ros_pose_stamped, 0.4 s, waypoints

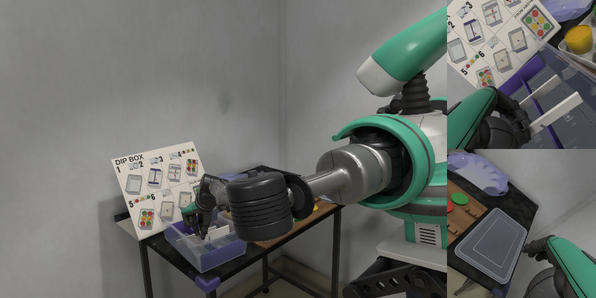R 354 -385 999, 1 0 -100, 100 1 1, 96, tips 15 -12 123, 21 106 124, 4 106 125, -13 107 122, -28 104 102. L 496 351 860, 3 2 -100, -99 14 -3, 0, tips 15 -41 124, 24 -55 125, 7 -54 125, -10 -43 56, -22 -42 50. Base. Camera -221 845 1341, 74 -62 -24, -65 -76 -5
right_pose: {position: {x: 0.3535, y: -0.3855, z: 0.9990}, orientation: {x: 0.704, y: 0.710, z: 0.003, w: 0.003}}
right_gripper: {position: 0.0960}
right_thumb: {thumb_x: 0.0150, thumb_y: -0.0121, thumb_z: 0.1230}
right_index: {index_x: 0.0211, index_y: 0.1057, index_z: 0.1242}
right_middle: {middle_x: 0.0040, middle_y: 0.1064, middle_z: 0.1253}
right_ring: {ring_x: -0.0125, ring_y: 0.1068, ring_z: 0.1216}
right_little: {little_x: -0.0282, little_y: 0.1044, little_z: 0.1022}
left_pose: {position: {x: 0.4962, y: 0.3508, z: 0.8604}, orientation: {x: -0.657, y: 0.754, z: -0.003, w: 0.019}}
left_gripper: {position: 0.0000}
left_thumb: {thumb_x: 0.0148, thumb_y: -0.0409, thumb_z: 0.1243}
left_index: {index_x: 0.0236, index_y: -0.0547, index_z: 0.1253}
left_middle: {middle_x: 0.0068, middle_y: -0.0544, middle_z: 0.1253}
left_ring: {ring_x: -0.0099, ring_y: -0.0429, ring_z: 0.0560}
left_little: {little_x: -0.0219, little_y: -0.0416, little_z: 0.0505}
base: {forward: 0.0000, left: 0.0000, turn_left: 0.000}

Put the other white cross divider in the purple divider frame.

right_pose: {position: {x: 0.3536, y: -0.3856, z: 0.9988}, orientation: {x: 0.704, y: 0.710, z: 0.003, w: 0.003}}
right_thumb: {thumb_x: 0.0149, thumb_y: -0.0120, thumb_z: 0.1231}
right_index: {index_x: 0.0211, index_y: 0.1056, index_z: 0.1243}
right_middle: {middle_x: 0.0039, middle_y: 0.1063, middle_z: 0.1253}
right_ring: {ring_x: -0.0126, ring_y: 0.1067, ring_z: 0.1216}
right_little: {little_x: -0.0282, little_y: 0.1043, little_z: 0.1022}
left_pose: {position: {x: 0.4974, y: 0.3507, z: 0.8566}, orientation: {x: -0.661, y: 0.750, z: -0.016, w: 0.015}}
left_gripper: {position: 0.0003}
left_thumb: {thumb_x: 0.0159, thumb_y: -0.0599, thumb_z: 0.1163}
left_index: {index_x: 0.0217, index_y: -0.0461, index_z: 0.1218}
left_middle: {middle_x: 0.0057, middle_y: -0.0445, middle_z: 0.1203}
left_ring: {ring_x: -0.0100, ring_y: -0.0432, ring_z: 0.0559}
left_little: {little_x: -0.0216, little_y: -0.0417, little_z: 0.0504}
base: {forward: 0.0000, left: -0.0002, turn_left: 0.000}
